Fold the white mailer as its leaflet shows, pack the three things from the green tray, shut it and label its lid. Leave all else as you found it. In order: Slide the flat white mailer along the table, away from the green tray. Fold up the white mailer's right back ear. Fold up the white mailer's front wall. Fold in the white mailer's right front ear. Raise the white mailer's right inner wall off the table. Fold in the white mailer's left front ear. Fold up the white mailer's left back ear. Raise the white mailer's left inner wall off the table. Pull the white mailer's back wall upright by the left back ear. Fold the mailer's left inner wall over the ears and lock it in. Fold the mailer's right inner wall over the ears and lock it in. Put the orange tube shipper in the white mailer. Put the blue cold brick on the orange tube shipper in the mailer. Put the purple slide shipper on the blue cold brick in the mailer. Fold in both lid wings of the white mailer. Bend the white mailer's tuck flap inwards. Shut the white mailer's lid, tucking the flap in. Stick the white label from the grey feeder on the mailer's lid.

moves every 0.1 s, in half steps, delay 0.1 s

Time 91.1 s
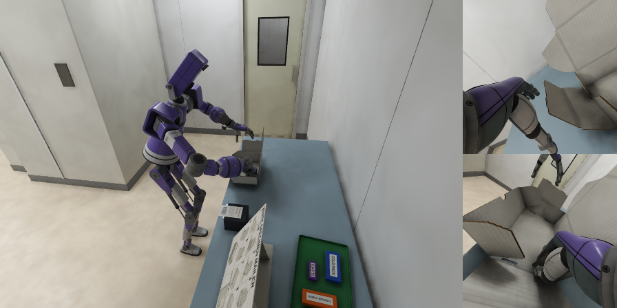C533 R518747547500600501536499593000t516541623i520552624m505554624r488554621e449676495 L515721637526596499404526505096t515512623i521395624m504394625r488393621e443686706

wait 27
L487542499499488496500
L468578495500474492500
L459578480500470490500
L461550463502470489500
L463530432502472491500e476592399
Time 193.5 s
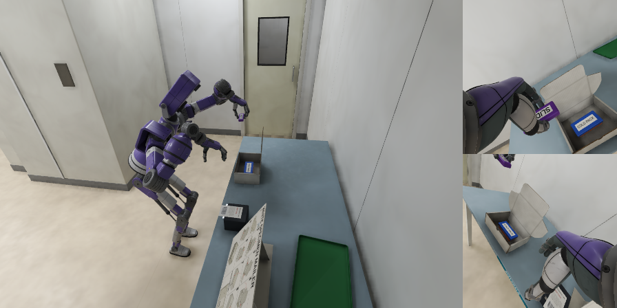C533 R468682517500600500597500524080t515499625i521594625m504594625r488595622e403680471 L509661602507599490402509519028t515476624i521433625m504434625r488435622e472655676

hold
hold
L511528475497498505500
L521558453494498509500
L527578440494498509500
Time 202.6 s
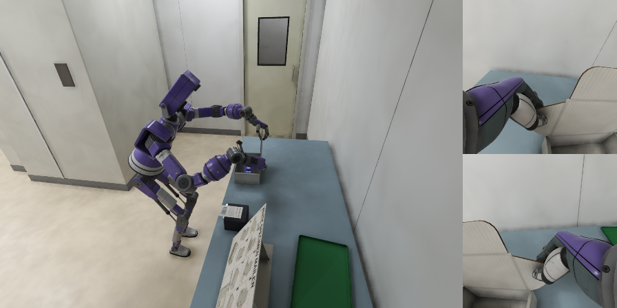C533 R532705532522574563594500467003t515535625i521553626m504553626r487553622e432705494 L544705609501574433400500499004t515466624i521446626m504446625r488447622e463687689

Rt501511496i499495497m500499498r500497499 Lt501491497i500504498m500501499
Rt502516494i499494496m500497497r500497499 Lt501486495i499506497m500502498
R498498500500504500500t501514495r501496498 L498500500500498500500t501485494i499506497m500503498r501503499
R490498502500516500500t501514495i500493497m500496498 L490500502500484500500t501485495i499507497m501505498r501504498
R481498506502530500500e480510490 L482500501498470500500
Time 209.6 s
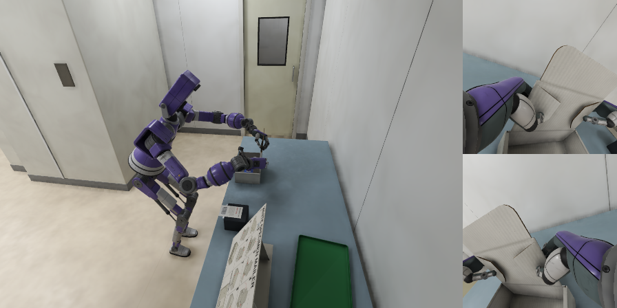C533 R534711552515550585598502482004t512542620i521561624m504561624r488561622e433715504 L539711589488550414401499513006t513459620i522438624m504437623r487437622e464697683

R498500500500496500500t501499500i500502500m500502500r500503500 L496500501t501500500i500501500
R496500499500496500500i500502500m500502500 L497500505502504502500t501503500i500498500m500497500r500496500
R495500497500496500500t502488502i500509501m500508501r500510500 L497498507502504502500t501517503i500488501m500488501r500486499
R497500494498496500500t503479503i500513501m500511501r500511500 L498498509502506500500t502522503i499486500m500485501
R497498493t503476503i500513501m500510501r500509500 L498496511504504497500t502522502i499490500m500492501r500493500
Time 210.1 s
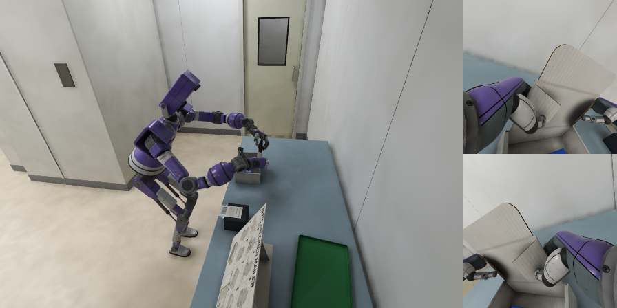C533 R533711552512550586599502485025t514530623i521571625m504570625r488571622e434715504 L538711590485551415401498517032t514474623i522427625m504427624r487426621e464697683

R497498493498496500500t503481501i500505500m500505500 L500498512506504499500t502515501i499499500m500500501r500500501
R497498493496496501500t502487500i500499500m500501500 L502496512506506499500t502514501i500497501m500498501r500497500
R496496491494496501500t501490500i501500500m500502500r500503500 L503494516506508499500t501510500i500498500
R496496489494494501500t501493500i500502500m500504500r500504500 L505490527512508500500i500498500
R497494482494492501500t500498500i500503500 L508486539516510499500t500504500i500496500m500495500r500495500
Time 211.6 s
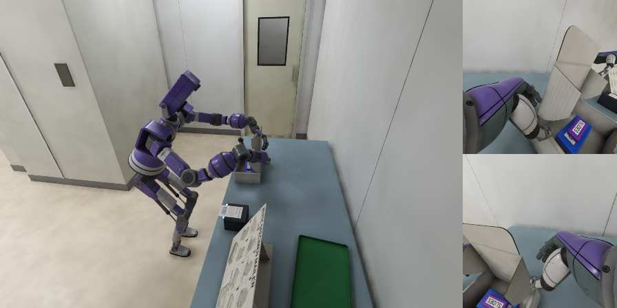C533 R531694534505580560600497496037t515523624i521573625m504576625r488578622e440695496 L536721606473565429412514546056t515488624i521417625m504418625r487418621e462702683

R502450498478506492500m500501500
R502482500
Li500502500
R500500500
R499498504498500500500t500502500i500498500m500498500r500497500 L502506498500502500500
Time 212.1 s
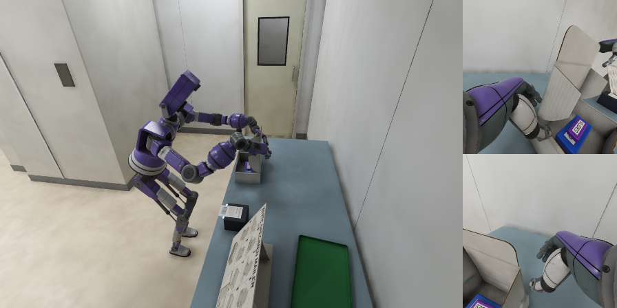C533 R531688534509585552600493494045t515517624i521577625m504577625r488578622e442691496 L536721606473565429412514546055t515488624i521418625m504418625r487418621e462701683

R501482528488504500500t501505500i500497500m500499500 L513538491499512496500
R507464556473506499500t500502500i500498500m500498500 L523568483501522494500
R510458571467506498500t501506500i500497500m500498500 L519570484499522494500
R509460576467504498500t500501500i500498500r500497500 L510550490499514496500i500499500
R507472576471504499500t500503500i500495500m500495500r500494500 L496532499500506498500
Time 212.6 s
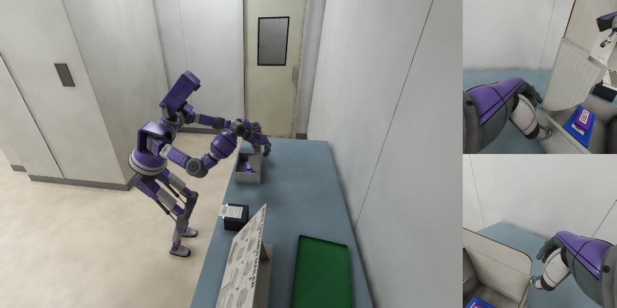C533 R533681546512594533599491492036t515522624i521573625m504574625r488574622e450682503 L540734603466565433420518558055t515488624i521419625m504418625r487418621e467706670

R507482580475504499500t500503500 L488518502e493502507
R511492589476504501500i500496500m500495500r500496500 L491510504502500500500e494500513
R516496601476504501500t500500501i500501500m500499500e539460574
R517500609477502498500t500505499i500496499m500498499e536462583
R516498611479502498500t500501500i500499500m500499500
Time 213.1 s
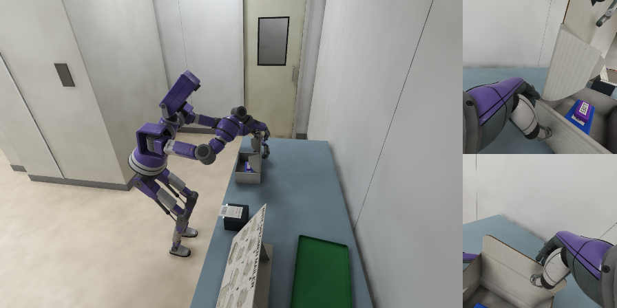C533 R536678570513599511599489491028t515525624i521568625m504569625r488568622e460672521 L538737603465566433421517558055t515488624i521418625m504418625r487418621e466706672

R514498601482502500500t500505499i500498500
R511500586484502499500t500510498i500495499m500497500r500495500
R507500556489502498500t500503500i500496500m500496500r500494500
R504500530493500497500t500501501m500496500r500494500
R502500510497500496500t499499502i500498501m500496501r500494499
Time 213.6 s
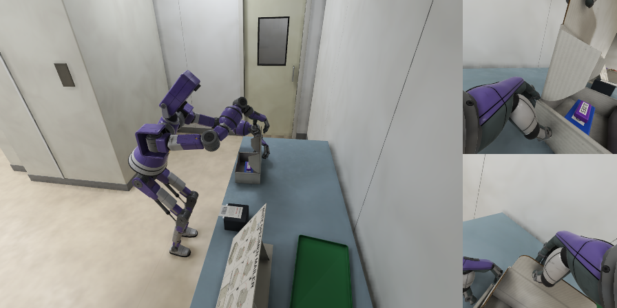C533 R539678588513599498599486491017t515531624i521563625m504564625r488562622e464666539 L538736603465566433421517558055t515488624i521418625m504418625r487418621e466706672

R501500504499500496500t500502501i500497501m500496501r500494500
R500500500499500496500t500504500i500496500m500495500r500494500
R498500498t500506500i500494500m500494500r500495500
R498502498500500498500t500505500i500494500m500494500r500494500
R498502500501500496500t500505500i500494500m500494500
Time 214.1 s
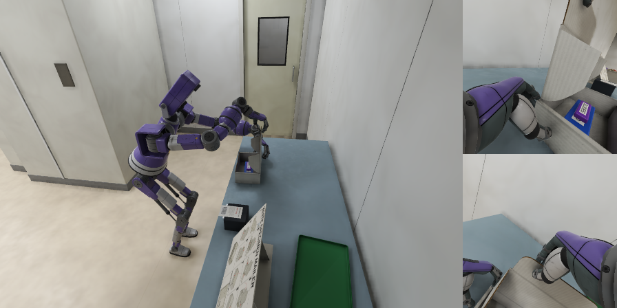C533 R539678588516599498598484491005t515537625i521557626m504556626r488553622e464667538 L538736603465566433421517558055t515488624i521418625m504418625r487418621e466706672

R498500500t500505500i500494500m500494500
R498500500501500496500t500505498i500497499m500498499r500498499
R496502501501500494500t501513495i499493497m500498498r500497498
R494502501500500488500t502520491i499489494m500496496r501496498
R490504500498500478500t503523490m500496497
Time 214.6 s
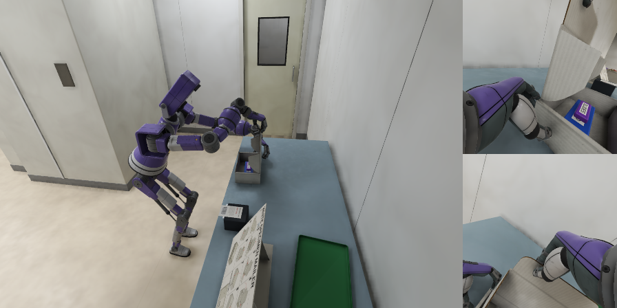C533 R538678588521598498597479491000t515538625i521551626m504552625r487551621e463668537 L538736603465566433421517558055t515488624i521418625m504418625r487418621e466706672

R484504501496500470500t503523491i499489495m501494498
R478506502495500464500i499488495e490530459
R476510505497500462500t502521492m501493497e491526465
R476514505497500464500i499486494
R476520503497500466500
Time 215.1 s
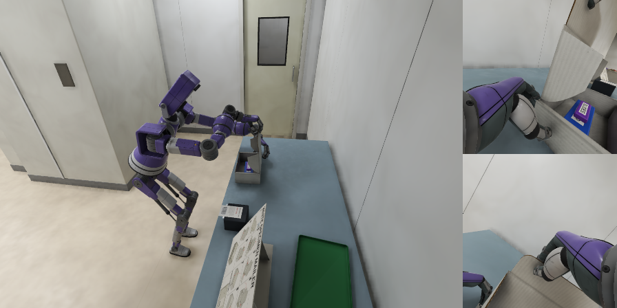C533 R534679589551586495585448492000t515540624i520553626m505553625r488553622e461676527 L538736603465566433421518558055t515488624i521418625m504418625r487418621e466706672

R476524503497500466500 L500500500
R478530502497502466500
R480536502498502468500
R484542501498502468500
R488548500496502468500t503518493m500491496r501493497e488540488
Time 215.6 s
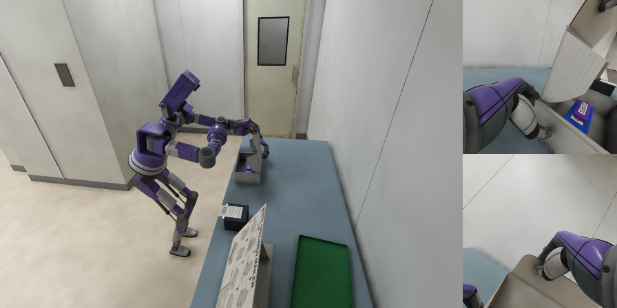C533 R528681590574567494567426494000t514542624i519554626m505554626r488554623e459684523 L537736603466566433421518558055t515488624i521418625m504418625r487418621e466706672

R492552500496502468500t503519492i501485494m500492497r500495498e486540491
R496552499498500468500e487540494
R496548499498500468500e487538498
R498548500497500472500
R498542500498502478500t501516494i498490496m500495498r501497499
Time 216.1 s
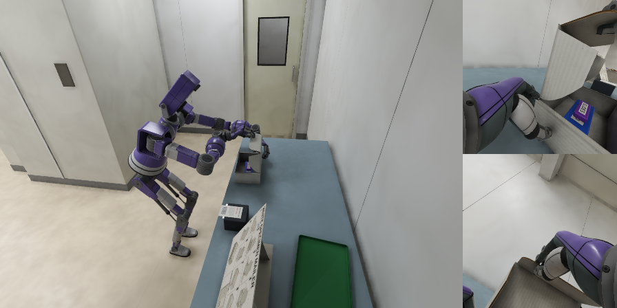C533 R525691590591540492539408496000t515540624i522553626m504553626r487552622e455695520 L538736603466566433421518558055t515488624i521418625m504418625r487418621e466706672

R498538500500500488500t500506498i499497499m500498499r500499500
R496532501499500496500t500501500i500501500m500501500r500501500
R496528501t500500499i501501500m500501500r500502500
R496526501t500502499m500498500r500500499
R496526501t500502499i500499499m500498499r500500499
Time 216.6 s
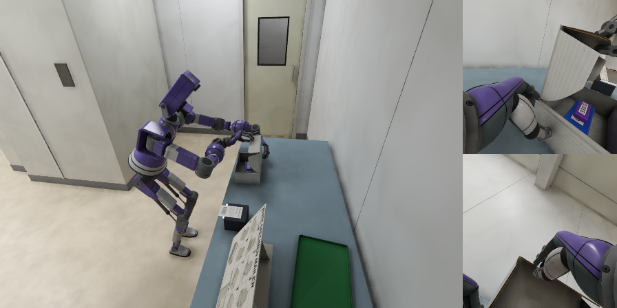C533 R523696590594533492533406497006t515536625i522557627m504558627r487555623e454699521 L538736603466566433421517558055t515488624i521418625m504418625r487418621e466706672

R494528501t500500499i500502499m500500499r500503499
R494530501t501494499i500509499m500506498r499513500e496508503
R492530502501502504500t501487498i500515498m500512498r501517499
R490528500501502506500t500485499i499516497m501511497
R484524501500500508500t500492500i498511498m501507497r501505500
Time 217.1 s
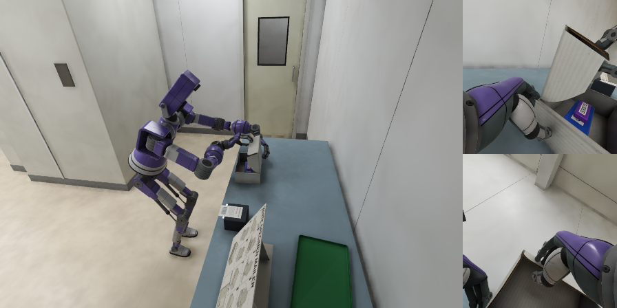C533 R520703591593535491534406496035t515524624i522573624m504575626r487572621e452702521 L538736603465566433421517558055t515488624i521418625m504418625r487418621e466706672

R474520503500500510500t500498501i497506499
R468516504500500512500i499498501m500497498r500498500
R466516505501502514500i500494502m499496500r500496499e498506502
R464518505501502516500t500501500m499495500
R464524505501502518500m499495501r500496499
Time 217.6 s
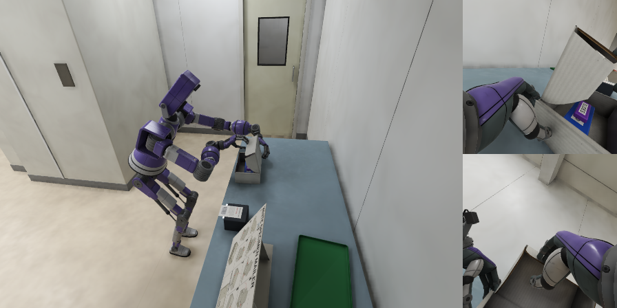C533 R511707592590544492543410496038t515522624i521574626m504576624r487572621e451705521 L538736603465566433421517558055t515488624i521418625m504418625r487418621e466706672

R466526505502502520500i501496500m500494500r500499500
R468526504500502520500m500495500
R468520504502500520500t500496500i500503500m500503501r500505500
R470502502504492522500t500493500i500508500m500508501r500508500e496498491
R471484499506488521500e500486478
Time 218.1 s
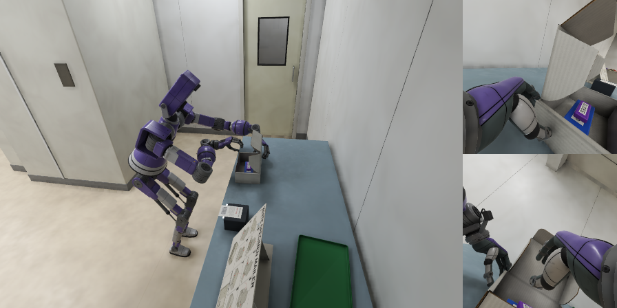C533 R502712593581559494559419495040t515519624i521574626m504575625r487575621e449708521 L538736603465566433421517558055t515488624i521418625m504418625r487418621e466706672

R481482498505490513500i500504500
hold
hold
hold
R495478497506492511500t500495500i500505500m500505500r500505500
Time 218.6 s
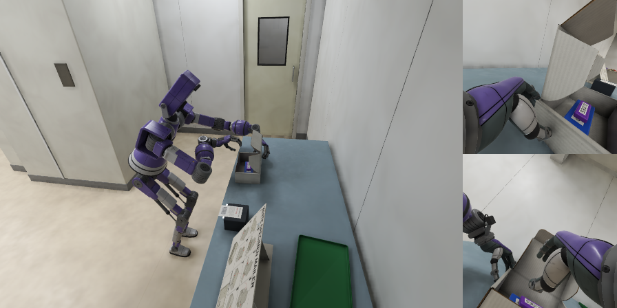C533 R500710593577564499564423496048t515516624i521578626m504578625r487579621e449707519 L538736603465566433421517558055t515488624i521418625m504418625r487418621e466706672

R492456491510484522500t500492500i500508500m500507500r500508500
R496446489514480528500e501462461
R502446491514480530500i500503500m500503500r500503500e503456465
R509446492512482528500
R511446492512484528500t500499500i500501500m500502500r500501500
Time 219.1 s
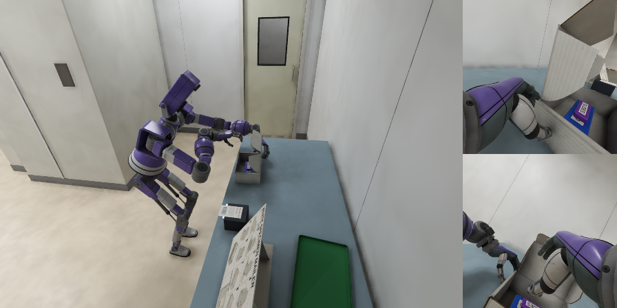C533 R499698592559579517580440500063t515508624i521586626m504585625r487586621e449698511 L538736603465566433421518558055t515488624i521418625m504418625r487418621e466706672

R515448493510488531500t500499500
R517452495508492531500
R524448497506496531500e522450508
R528450497504500532500e523446516
R532456498501502535500e525446526
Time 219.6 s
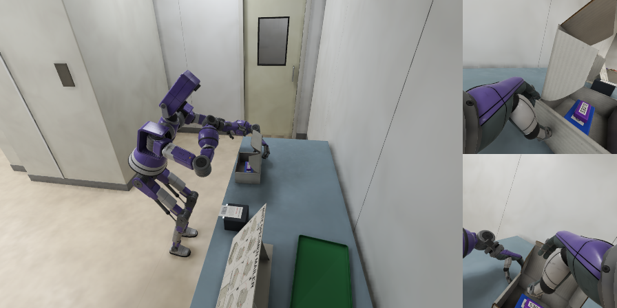C533 R503685591534590526593464502065t515507624i521587626m504587625r487587621e454686511 L538736603465566433421517558055t515488624i521418625m504418625r487418621e466706672

R536464497497504535500
R540478498494508534500
R542488498492510530500
R543498500491510528500e517452535
R543500502489512529500e516436540
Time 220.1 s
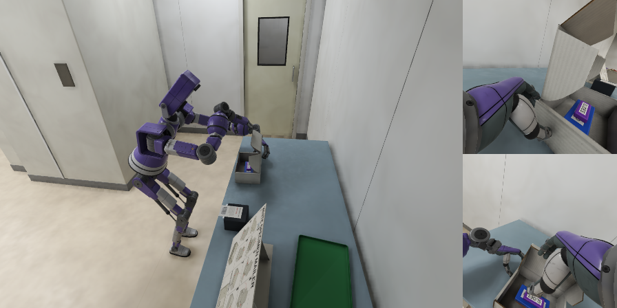C533 R512680590509597521600491497065t515507624i521587626m504587625r487587621e459676519 L538736603465566433421517558055t515488624i521418625m504418625r487418621e466706672

R547500501487516529500e513432546
R547500501487518525500e510438553
R533502500491512516500e505460536
hold
Li500501500
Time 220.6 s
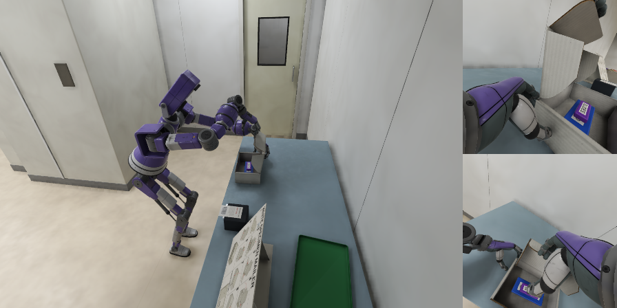C533 R521680590490599512598511486064t515507624i521587626m504585625r487587621e462661530 L538736603465566433421517558056t515488624i521417625m504418625r487418621e466706672

Rm500502501
Rm500503501
R500500500498500498500 Li500502500
R494494503494500491500e497486493
R487486505491500485500m500503500e493472487
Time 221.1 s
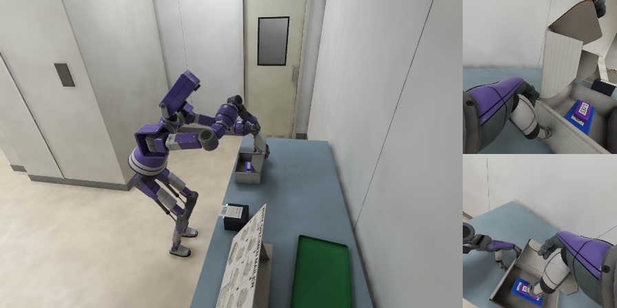C533 R520679590494599510599508486064t515507624i521587626m504587626r487587621e462660530 L538736603465566433421517558055t515488624i521418625m504418625r487418621e466706672

R481482506488500482500e493474487 Li501502500
R483482505488500482500e495480493
R489490504491500487500m500499500
hold
Li500501500
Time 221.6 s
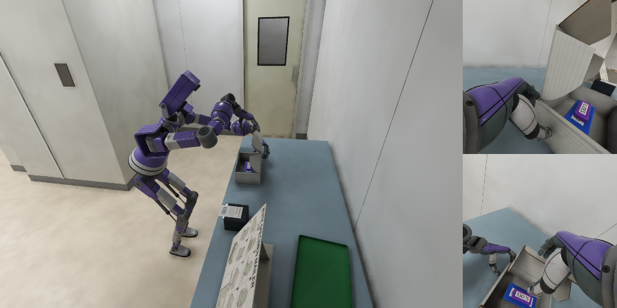C533 R517676591506600502599495485065t515507624i521587626m504588626r487587621e461655528 L538736603465566433421517558055t515488624i522419625m504418625r487418621e466706672

hold
R506498499t500502500i500498500m500497500r500498500
R537492493497500494500t500504500i500499500m500499500 Li499501500
R571488488494500491500t500511500i500495500m500497500 L498500500
R581490486494500491500t500502500i500499500m500499500
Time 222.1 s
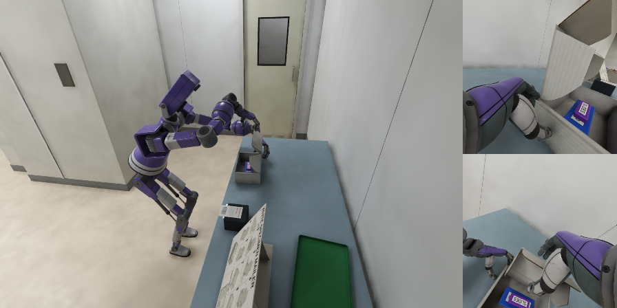C533 R523675590508600501599492485061t515510624i521585626m504586626r487585621e461655529 L538736603466566433421517558055t515488624i521419625m504418625r487418621e466706672

R575496487497500493500t500498500 L498502500
R569506489497500494500t500495500 Li500501500
R563516490 L498500500
R553526492
R540528494
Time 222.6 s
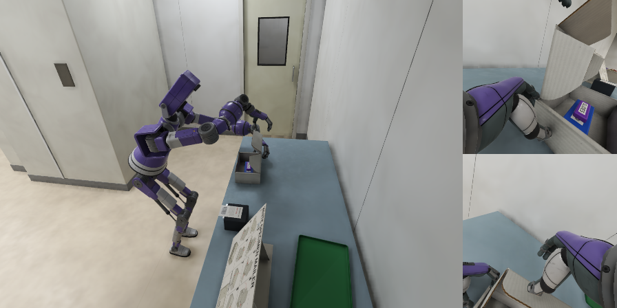C533 R542677586512599498598488486060t515510625i521584626m504585626r487585621e462655539 L537736603466566433421517558055t515488624i521418625m504418625r487418621e466706672

R522524498
R504520501 Li501501500
R494516501
R488516500e501502485
R476518503501500504500
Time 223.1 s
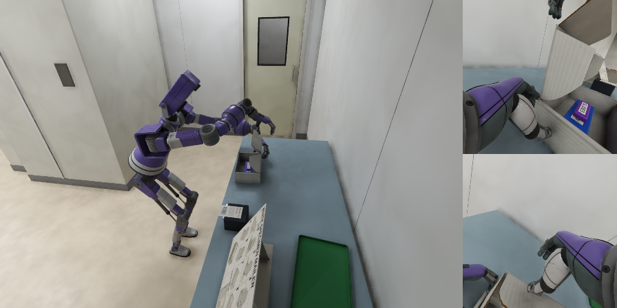C533 R544682586512599498598488486060t515509624i521584626m504585626r487585621e463658539 L537736603465566433421517558055t515488624i521418625m504418625r487418621e466706672

R460522506502500510500
R447526508503500516500
R439532510503500518500
R439538510502500520500 Li499500500
R441542510502500520500t500498500i500501500r500501500
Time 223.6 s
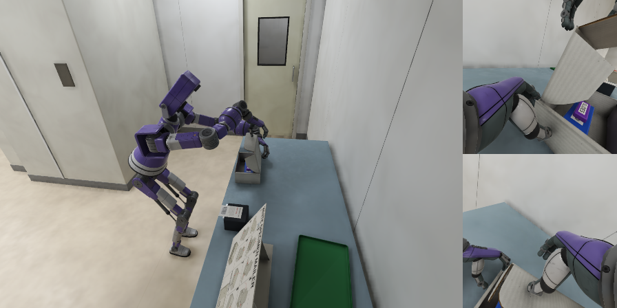C533 R530689588500600500599500485059t515511624i521584626m504585626r487585621e462662533 L537736603465566433421517558055t515488624i521419625m504418625r487418621e466707672

R447544508503500514500t500497500 Li500499500
R451546508501500506500
R453546507t500497500e495522476
R458544506500500498500t500502500i500498500m500497500r500497500
R470538504499500494500t500505500i500496500m500496500r500495500
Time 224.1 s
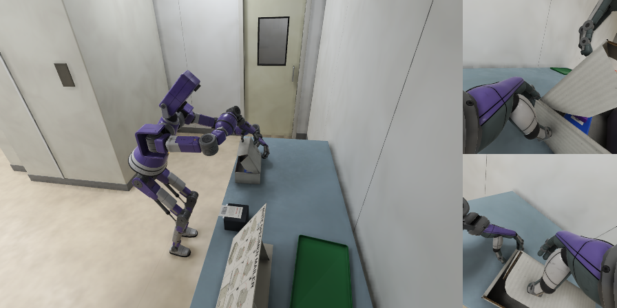C533 R517700590495600501599506485061t515508624i521585626m504584626r487585621e462668527 L537736603466566433421518558055t515488624i521418625m504418625r487418621e466706672

R480536502498500490500t500501500i499500500m500499500
R486530503496500480500t501507500i500497500m500498499
R488526502494500471500t501508499i500496499m500498499r500495500
R488522502495500462500t501508500i500496500
R490522502494500460500t500507500i500496500m500497500r500495500
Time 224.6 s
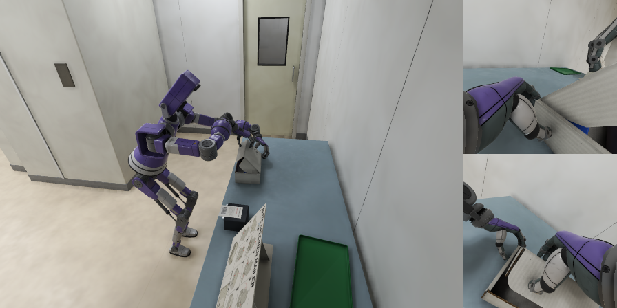C533 R514707591511599498598489485051t515514624i521580625m504581625r487579621e461672524 L537736603465566433421517558055t515488624i521418625m504418625r487418621e466706672

R494522501495500464500i500496500m500497500
R494522501493500467500m500497500r500497500e497514496
R496520501495500466500e498514498
R496520501495500466500r500499500e498516502
R496520501496500468500e499520504
